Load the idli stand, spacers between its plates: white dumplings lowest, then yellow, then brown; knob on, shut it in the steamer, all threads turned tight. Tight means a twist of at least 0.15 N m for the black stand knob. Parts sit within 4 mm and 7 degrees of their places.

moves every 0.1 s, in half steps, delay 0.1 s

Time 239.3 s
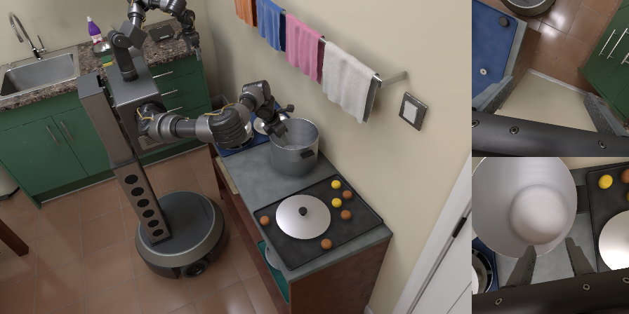C544 R521745519529594516548500412046e473670456 L415724685500600500446500584110e357649705

R591522401503500495500e486532467
R590540406501500496500
R589554414500500494500
R584568420502500493500e515552500
R582578425
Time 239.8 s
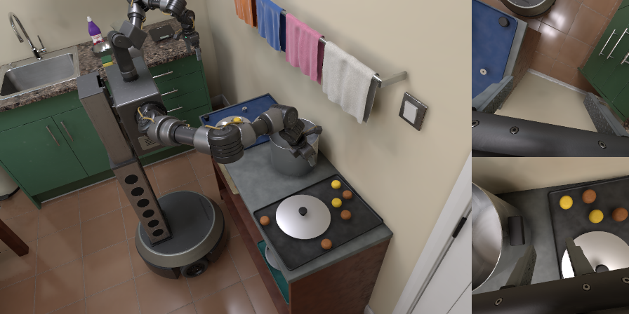C544 R545755493533593518548500412046e470679449 L415724685500600500446500584110e357649705

R582584427501500496500
R582582433502500493500
R573574444
R563566454501500496500
R543554470
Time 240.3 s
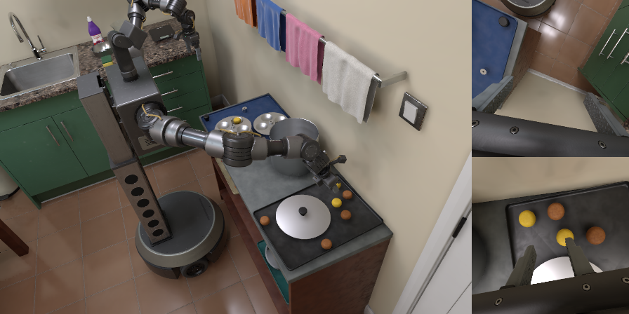C544 R565775475536591520548501412046e478693456 L415724685500600500446500584110e357649705

R525544486
R510526499
R503510503
hold
hold
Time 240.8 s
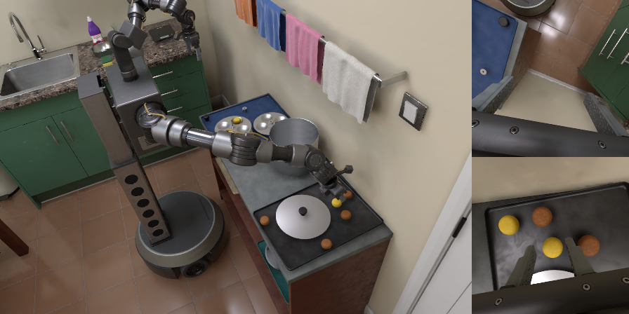C544 R570783471537591520548500412046e483700464 L415724685500600500446500584110e357649705

hold
hold
R500526500
R500550500
R500556500
R500544500
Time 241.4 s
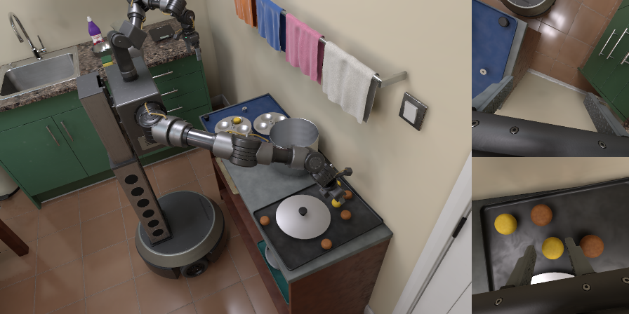C544 R569788472536591520548500412046e483704465 L415724685500600500446500584110e357649705

R500526500
hold
hold
hold
R500500500
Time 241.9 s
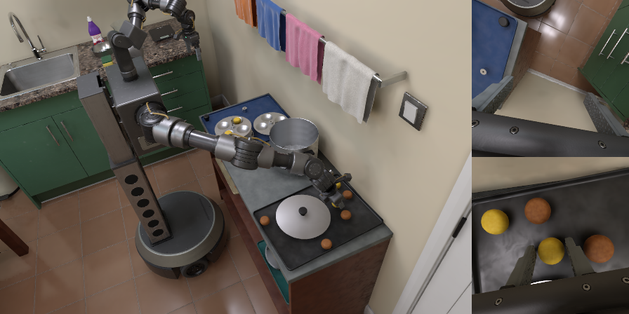C544 R570794472537591520548500412046e484708467 L415724685500600500446500584110e357649705

hold
hold
R498500499
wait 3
R501500502500500500487
hold
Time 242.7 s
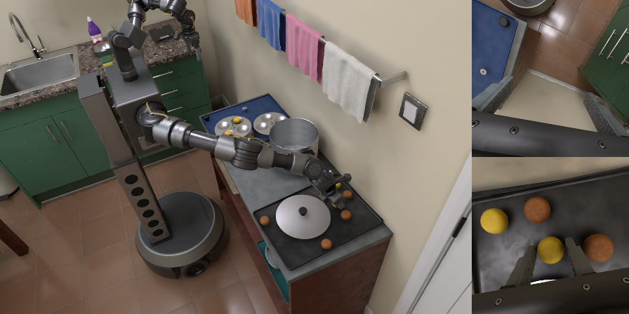C544 R569794472537591520548500412046e484708466 L415724685500600500446500584110e357649705

hold
hold
hold
hold
R498484501
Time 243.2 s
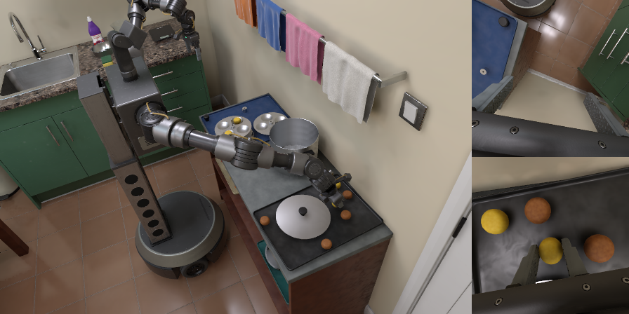C544 R569794472537591520548500412035e484708466 L415724685500600500446500584110e357649705

R494458502
R481432514
R457416532
R437406546500498500500
R425402556
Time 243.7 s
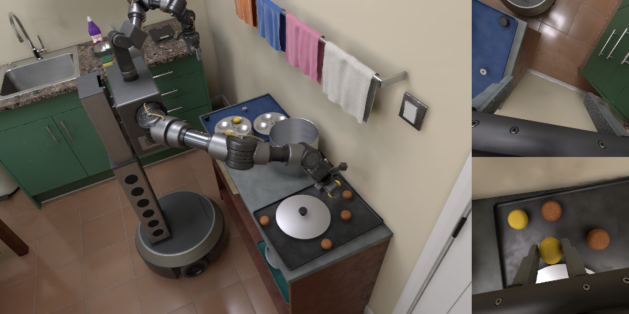C544 R564780476537591520548500412034e480698458 L415724685500600500446500584110e357649705

R423404561500496500500e454448445
R423404563e461450460
R424410565501498502500
R419416571501498502500
R416428580501496502500
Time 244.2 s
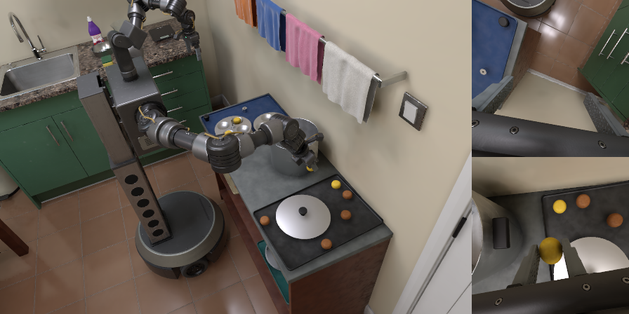C544 R544755492537590521550499413034e468685444 L415724685500600500446500584110e357649705

R412446588501496502500
R410468594501496502500
R407484599501496502500e514468527
R409494605501496502500
R409500607
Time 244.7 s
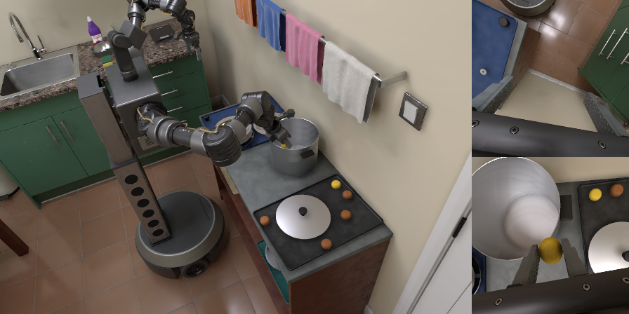C544 R520745516537590522553499415034e468678446 L415724685500600500446500584110e357649705

R412504610501496502500
R417504611501496502500e544456595
R419510612501496502500e545454614
R423520611501496502500e544464629
R429536610501496502500e543480640
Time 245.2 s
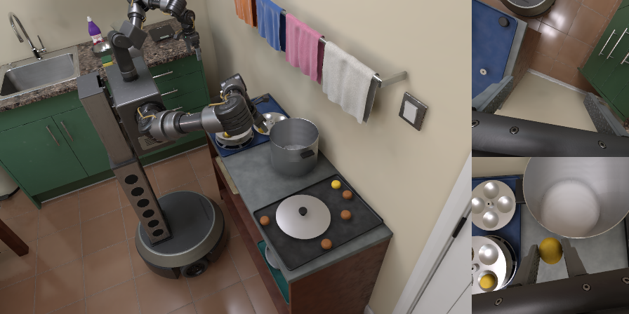C544 R498746545536590523555499417034e478667468 L415724685500600500446500584110e357649705

R435550608501496502500e538498652
R437558609e530512660
R440562606501496502500e517524658
R446558598
R453550587
